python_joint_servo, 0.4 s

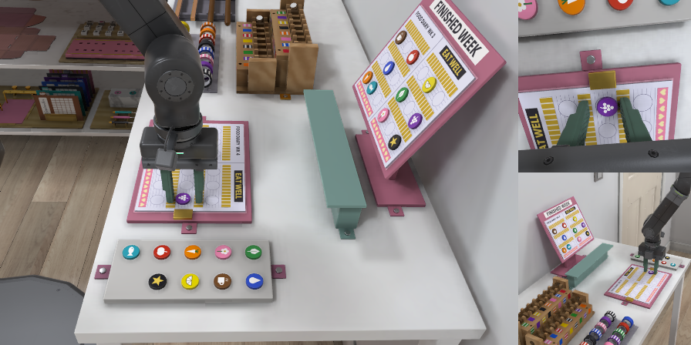R joints 0 48 102 0 30 99, 487 -66 26, 0 0 -100, -99 15 0, 36. Torso joints 479. Camera 482 -629 564, 17 73 -66, 98 -18 5
arm.servo_j([0.000, 0.835, 1.775, -0.006, 0.528, 1.722])
arm.gripper.move(0.036)
torso.move(0.479)

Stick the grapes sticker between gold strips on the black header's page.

arm.servo_j([0.006, 0.824, 1.736, -0.006, 0.562, 1.716])
